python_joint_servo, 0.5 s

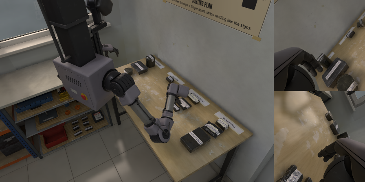R joints -3 37 121 62 -72 -61, 455 -309 72, 36 -5 -93, 27 96 5, 95, tips 15 -8 124, 26 102 125, 5 102 126, -11 41 65, -27 38 60. L joints 8 44 131 53 -72 -8, 499 310 225, 31 -3 -95, -75 61 -26, 58, tips 15 -10 125, 24 -83 125, 5 -83 125, -11 -40 66, -27 -37 60. Torso joints 390. Base. Camera -483 -772 1075, 57 50 -66, 60 -80 -9
right.servo_j([-0.053, 0.646, 2.104, 1.086, -1.256, -1.067])
right.gripper.move(0.095)
right.move_thumb(0.015, -0.008, 0.124)
right.move_index(0.026, 0.102, 0.125)
right.move_middle(0.005, 0.102, 0.126)
right.move_ring(-0.011, 0.041, 0.065)
right.move_little(-0.027, 0.038, 0.060)
left.servo_j([0.135, 0.769, 2.283, 0.930, -1.253, -0.147])
left.gripper.move(0.058)
left.move_thumb(0.015, -0.010, 0.125)
left.move_index(0.024, -0.083, 0.125)
left.move_middle(0.005, -0.083, 0.125)
left.move_ring(-0.011, -0.040, 0.066)
left.move_little(-0.027, -0.037, 0.060)
torso.move(0.390)
base.move(0.000, 0.000, 0.000)

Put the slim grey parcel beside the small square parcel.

right.servo_j([0.069, 0.499, 1.924, 1.217, -1.155, -1.743])
right.move_thumb(0.015, -0.008, 0.125)
right.move_index(0.025, 0.102, 0.126)
right.move_ring(-0.011, 0.041, 0.066)
left.move_ring(-0.011, -0.040, 0.065)
